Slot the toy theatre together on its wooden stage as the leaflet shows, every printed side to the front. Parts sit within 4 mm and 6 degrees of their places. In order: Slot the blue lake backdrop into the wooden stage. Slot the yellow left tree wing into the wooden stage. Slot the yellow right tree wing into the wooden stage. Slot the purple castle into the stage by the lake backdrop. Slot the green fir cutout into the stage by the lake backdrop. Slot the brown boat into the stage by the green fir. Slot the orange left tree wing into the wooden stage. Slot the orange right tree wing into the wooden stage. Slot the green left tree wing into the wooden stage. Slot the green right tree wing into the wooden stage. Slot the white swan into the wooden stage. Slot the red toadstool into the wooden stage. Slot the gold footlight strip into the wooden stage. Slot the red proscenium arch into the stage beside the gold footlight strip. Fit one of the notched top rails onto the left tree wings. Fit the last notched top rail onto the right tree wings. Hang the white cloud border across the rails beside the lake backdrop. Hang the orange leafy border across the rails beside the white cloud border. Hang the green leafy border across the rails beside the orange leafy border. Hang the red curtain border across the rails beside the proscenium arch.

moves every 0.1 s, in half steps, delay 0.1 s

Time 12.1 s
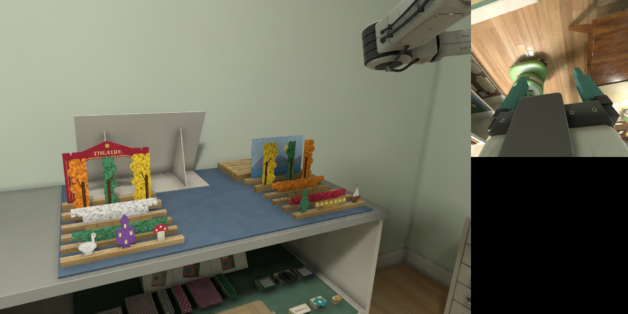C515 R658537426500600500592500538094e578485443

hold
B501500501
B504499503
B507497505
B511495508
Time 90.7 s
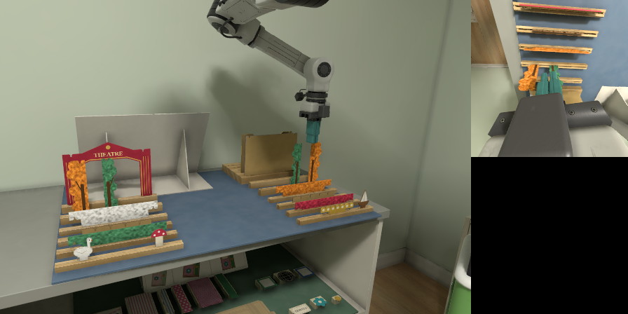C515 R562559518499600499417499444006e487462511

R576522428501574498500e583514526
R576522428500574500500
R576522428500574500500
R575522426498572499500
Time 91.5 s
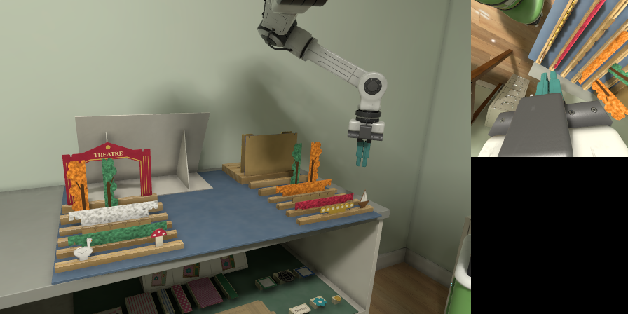C515 R592569488500600500410500544006e525469519

R514508489498514499500
R505506498
R500502500500500500500
hold
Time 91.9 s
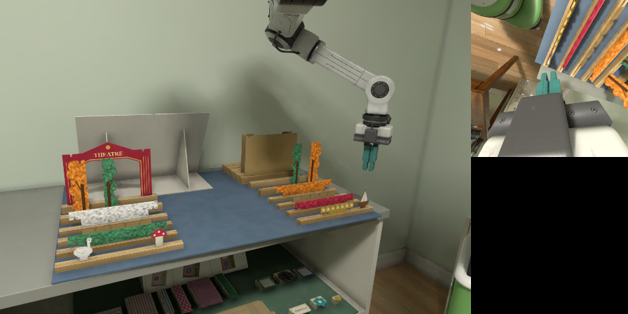C515 R595571485500600500415500553006e531471518

hold
R500500500
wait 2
R500506500500508500506
R500514500500520500500
R501524498500532500500
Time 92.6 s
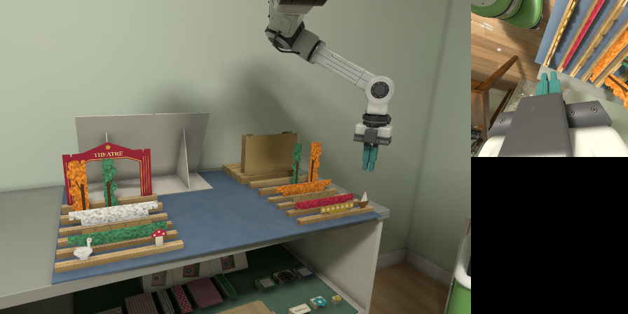C515 R595571485500600500416500555006e531471518

R501530498500542500500
R500534500500548500500e519506497
R500536500500548500500e521502498
R500534500500546500500
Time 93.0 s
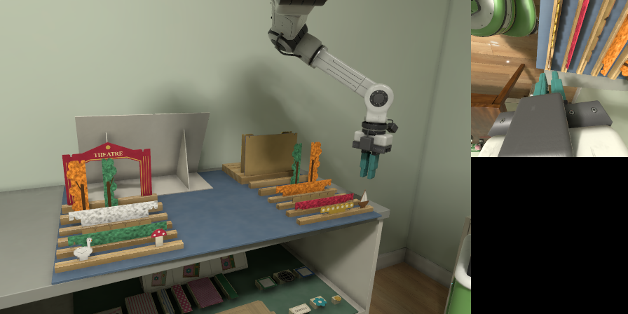C515 R595577485500600500435500576012e534473518

R500532500500540500500
R500536500500526500500
R500540500
R500540500
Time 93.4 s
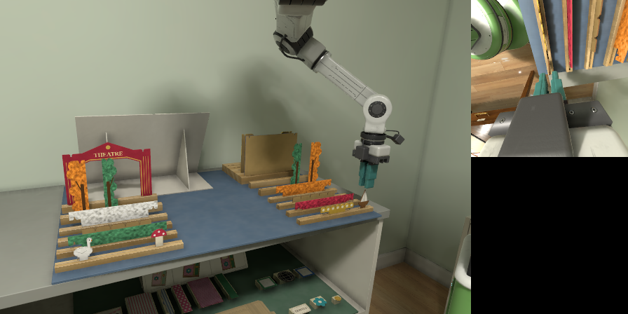C515 R595585485500600500459500591012e538476517

R500534500
R501520498
R500506500
hold
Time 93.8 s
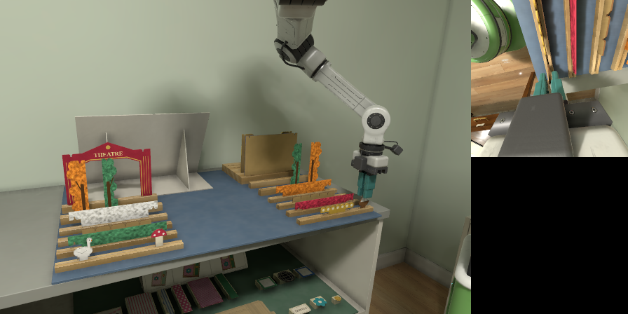C515 R595592485500600500459500591012e538481515

hold
R500500500500500500488
hold
hold
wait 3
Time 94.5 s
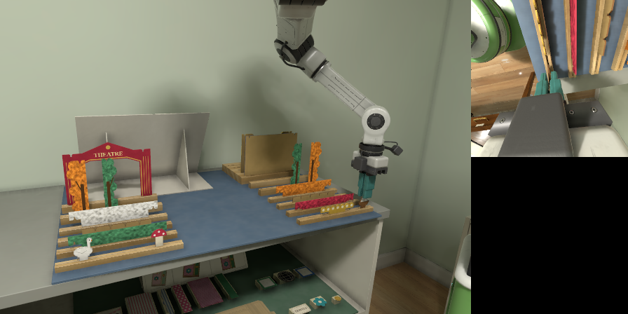C515 R595592485500600500459500591004e538481515

hold
hold
R500476500
R500450500e495462511
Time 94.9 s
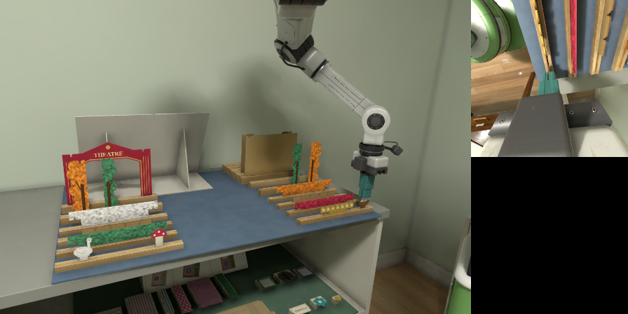C515 R595592485500600500459500591001e538481515

R500420500e491440516
R498402504500498500500e484426517
R485398515500482500500e465426515
R471406531500466500500e440432513
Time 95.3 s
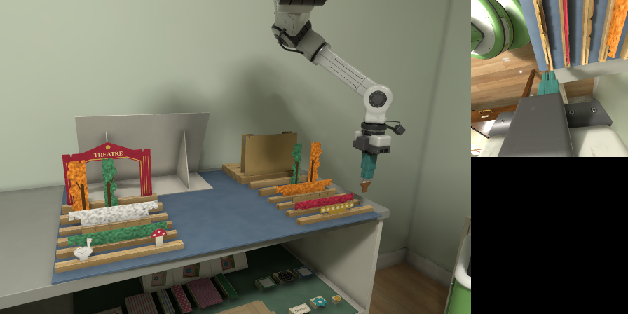C515 R594571486500600500455500589001e534466519

R455420548500446500500e422440507
R445432561500432500500
R440444565499426502500
R438452566499424502500
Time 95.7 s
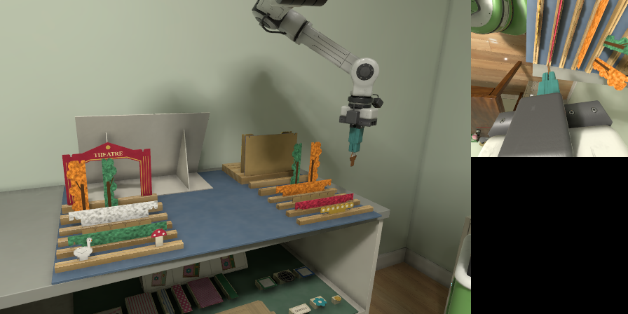C515 R585558496500600500425500566001e521457520

R438458566500424500500e415470484
R440462567500426500500e419468481
R440466567500426500500e428470479
R440470567500426500500e434478477
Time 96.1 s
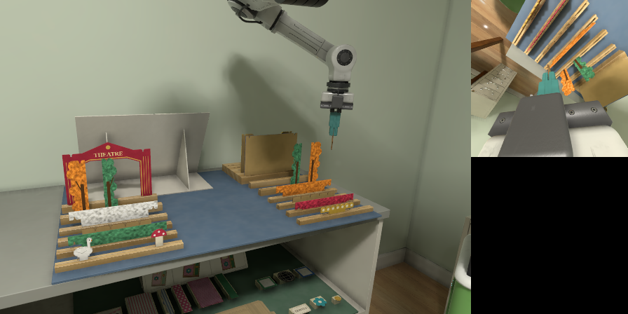C515 R572549511500600500401500516001e502450516

R440470567500426500500e441480476
R438472565500426500500e445482476
R438472565500426500500e451482476
R438476566500426500500e458484477
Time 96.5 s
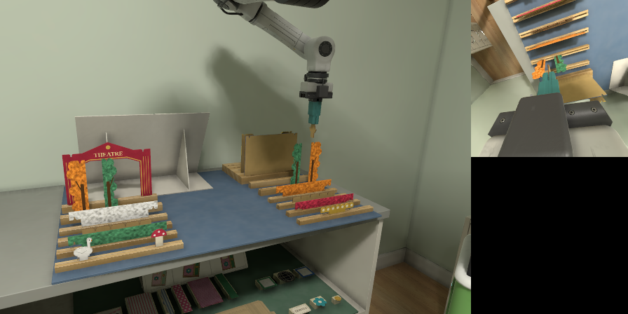C515 R559543525500600500408500462001e488446511

R440478567500426500500e463490479
R440478567502426501500e467492481
R440482565502426501500e472492483
R438488565500426500500e478496486
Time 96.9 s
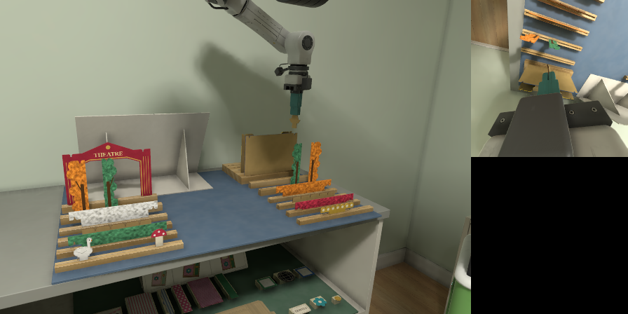C515 R546538539500600500441500419001e480443507

R438492566500426500500e484502491
R440498567500426500500e486504492
R440508565500426500500
R440520565500426500500
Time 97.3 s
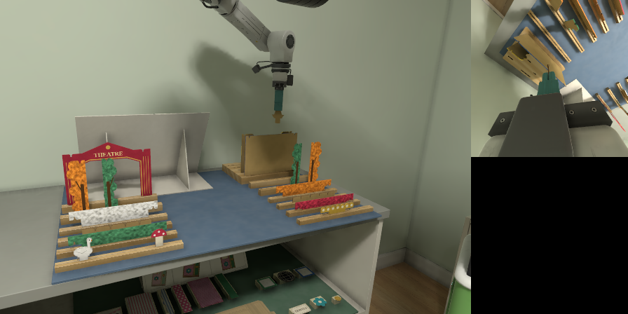C515 R531537555501600500499500400001e476444504

R445542561502432501500e502536505
R453568551502442501500e512550512
R470594533502464501500e518564514
R485612513500484500500e519578511
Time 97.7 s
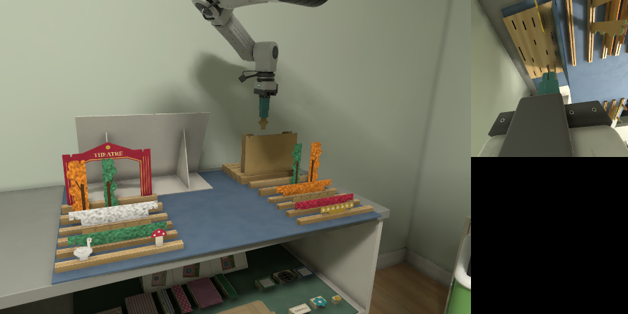C515 R522548565501600500538500408001e476451506

R497622503e525584509
R502618501502500501500
R503594499
R503560499
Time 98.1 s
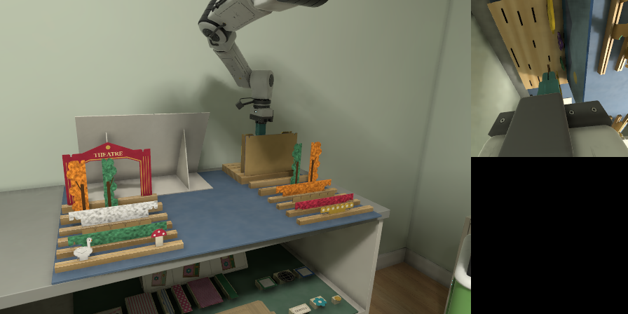C515 R521573566500600500543499410001e482468507

R501532498
R503516499
R503506499
hold
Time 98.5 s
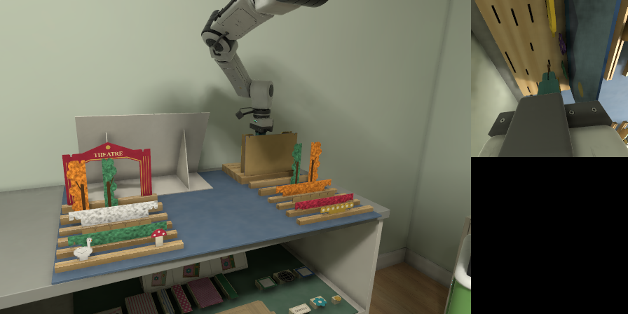C515 R521579566500600500542500409001e484475507

R500500500
hold
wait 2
R500512500
R498526499
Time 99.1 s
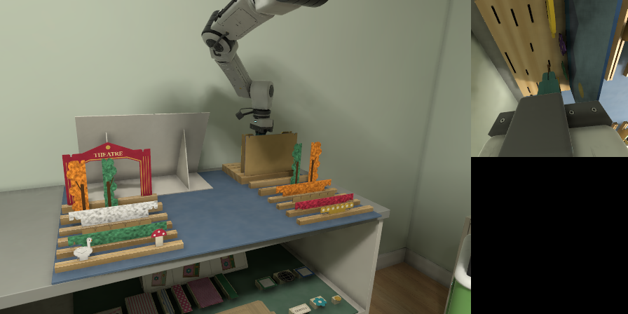C515 R521579566500600500542500409001e484476507

R500530500
R500524500e514514504
R500522500
R498522499
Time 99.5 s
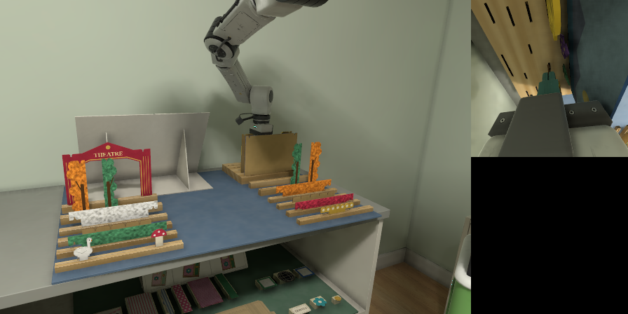C515 R521585566500600500542500409001e486480507

R501524498
R500524500
R500514500
R500506500499502502500
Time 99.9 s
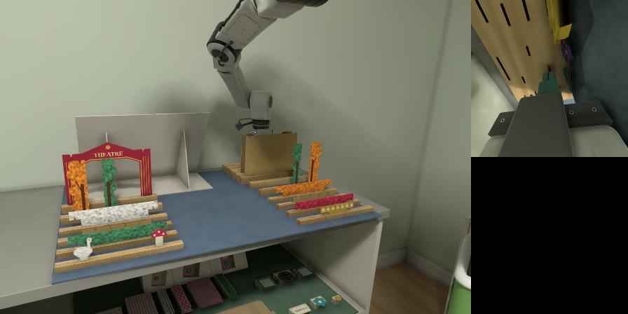C515 R521590566501600500542500409001e488483507

hold
hold
hold
R498500499500500500511
hold
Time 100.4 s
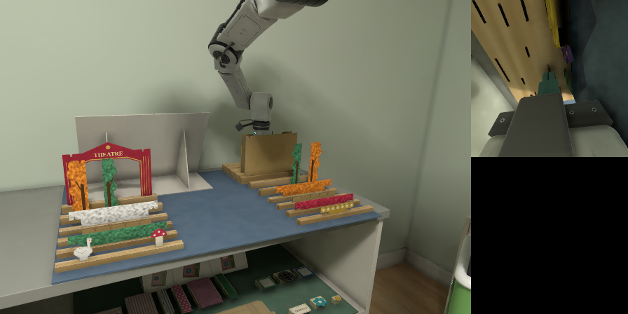C515 R521590566500600500541500409001e489484507

hold
hold
hold
hold
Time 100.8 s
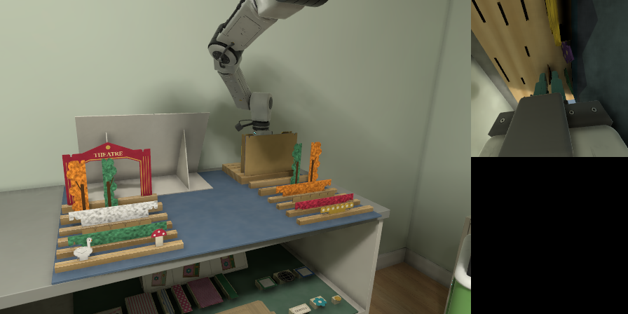C515 R521591566500600500541500409012e489484507

hold
hold
R500478500
R502450501
R502416501e470432504
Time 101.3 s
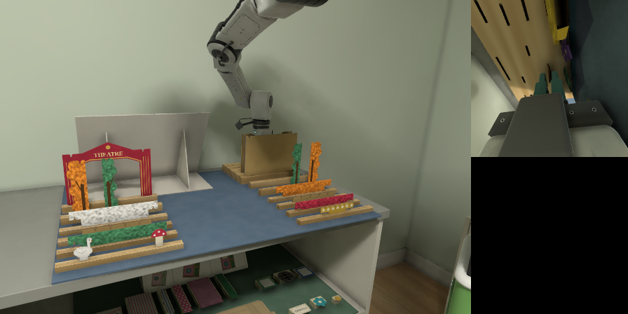C515 R520587566500600500541500409012e488483507

R503392497e467412505
R509378489
R524378480
R546394461e484414497
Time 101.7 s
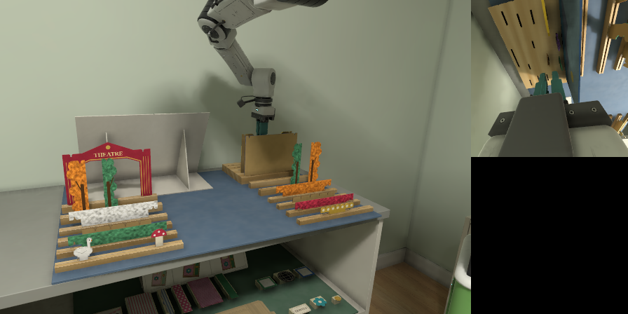C515 R522565565500600500541500409012e481466508

R566414446
R584446430e513440506
R594474421e530464516
R600492418e541478520
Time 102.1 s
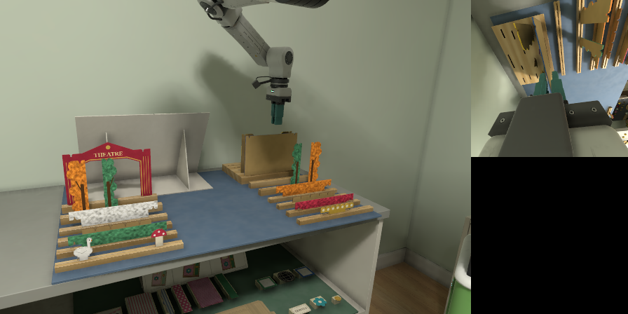C515 R537550553500600500541500409012e480450508

R600498418e551482523
R601500416e559486524
R597498419500500500500e559494524
R591502424e564498524
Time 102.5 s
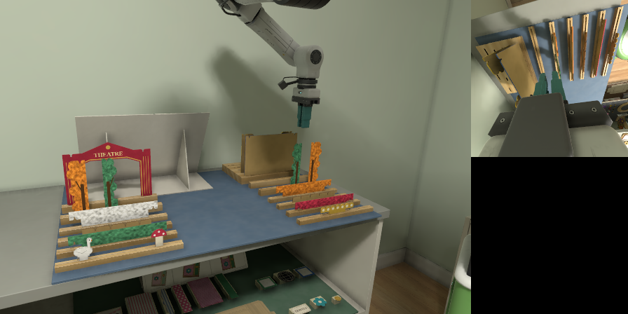C515 R558549535500600500541500409012e490446512

R581508431e563504521
R556512453e548508515
R531514474e529510509
R511512490
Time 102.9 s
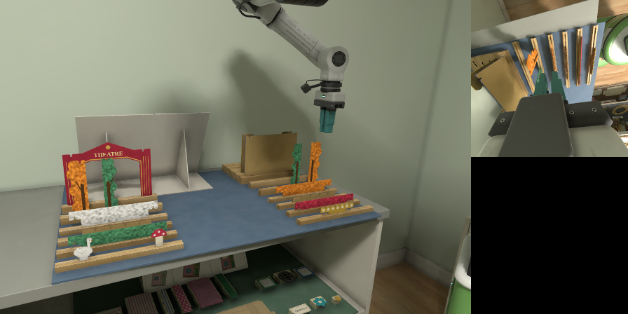C515 R572551523500600500541500409012e503446517

R503508497
hold
hold
R500500500
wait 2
R493508516
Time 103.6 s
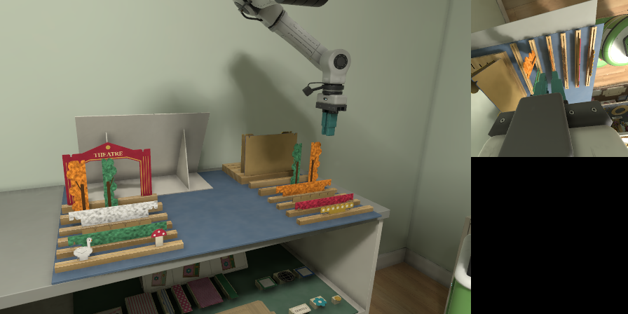C515 R573552522500600500541500409012e505448517

R485516533
R476526553
R472532562500502500500e484528497
R477538547e494530499
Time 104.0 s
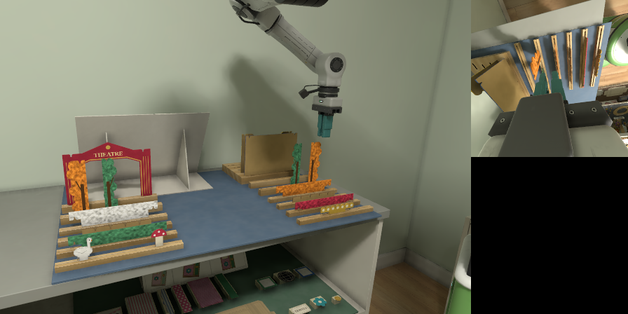C515 R570556529500600500541500409012e503451517

R489542526
R496542509
R498536504
R501522498
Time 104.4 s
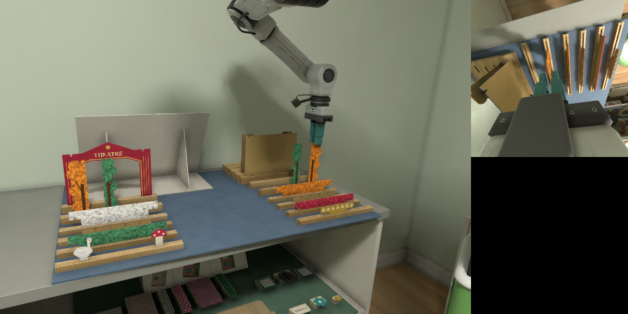C515 R567564536500600500540500409012e502458517

hold
R500500500
hold
hold
R500500500500500500488
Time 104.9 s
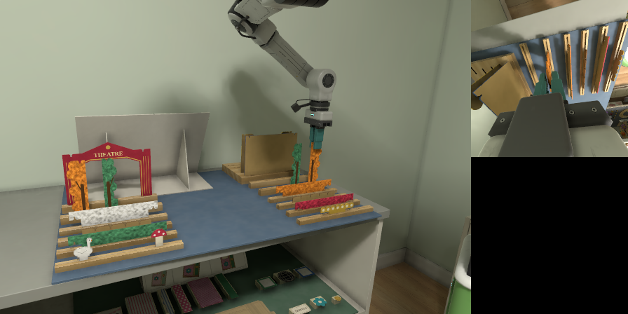C515 R567567536500600500540500409012e503461517

hold
hold
hold
hold
hold
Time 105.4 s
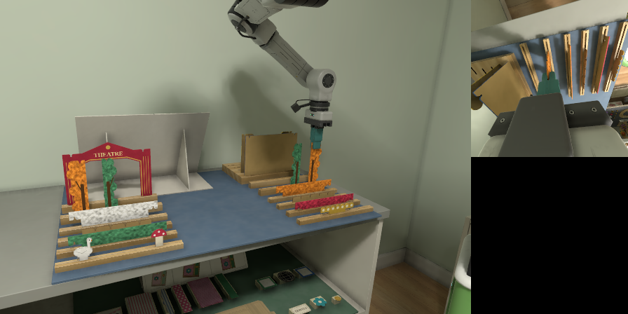C515 R567567536500600500540500409002e503461517

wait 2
R500476500e496480500
R500450500e494460499
R500422500
R501404503500494500500e485430494
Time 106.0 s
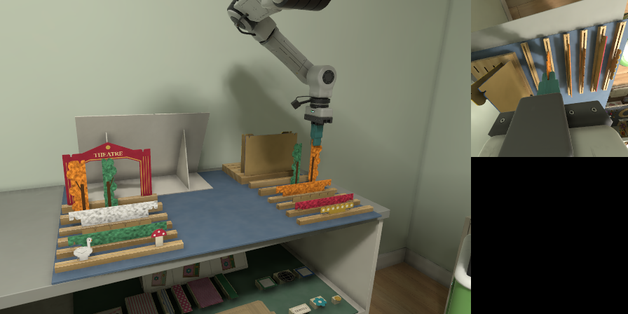C515 R567563536500600500540500409002e502457517

R495404511500474500500e483432490
R487404525500452500500e482436487
R484418532498436499500
R482434536498430499500
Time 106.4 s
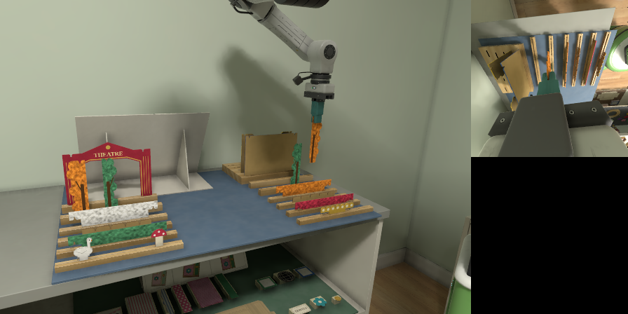C515 R566542538500600501556500417002e498443515

R483446538500428500500e491468491
R481452538500426500500e497466492
R481456538500426500500e497470492
R482460536500426500500e499474493
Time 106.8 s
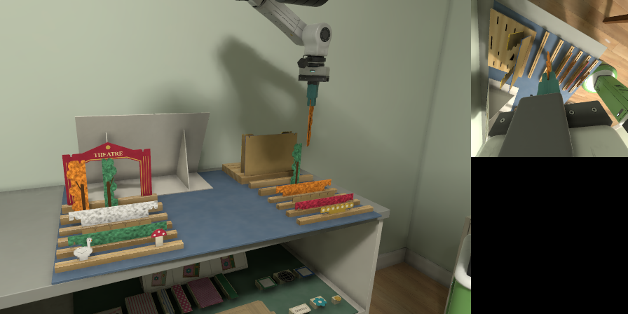C515 R562530546500600500590500457002e496435513

R484462537500428500500
R484464537500428500500e493498497
R481466538500426500500
R481468538500426500500
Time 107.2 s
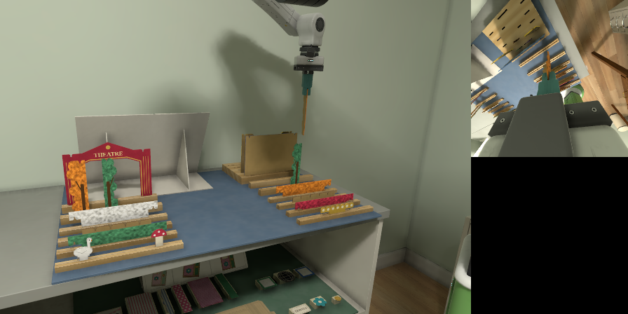C515 R558522554500600500599500510002e495432511

R481468538502428501500
R483470538502428501500
R484474537500426500500
R484476537500426500500
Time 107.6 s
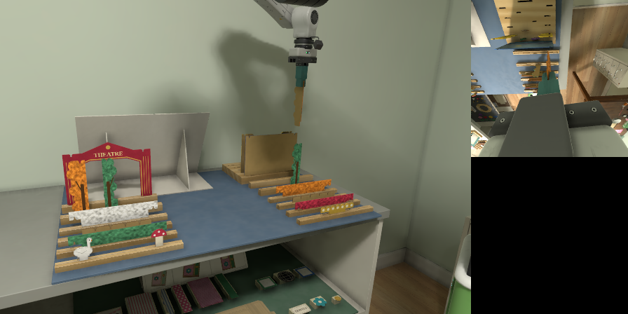C515 R554515562500600500580500560002e495430511

R482478536500426500500
R481482538500428500500
R481488538500428500500
R481496538502426501500
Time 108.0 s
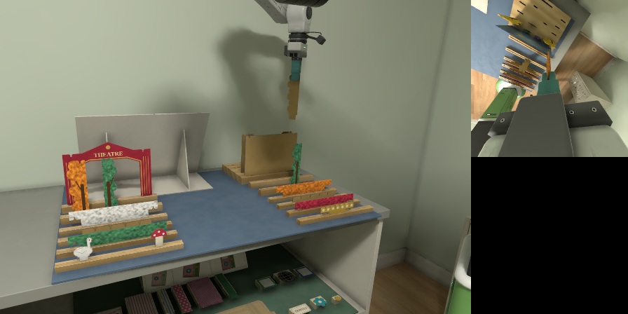C515 R550510571500600500531500595002e497430512

R481506538502426501500e506522507
R484522537500428500500
R485552533500436500500
R488580527502446501500
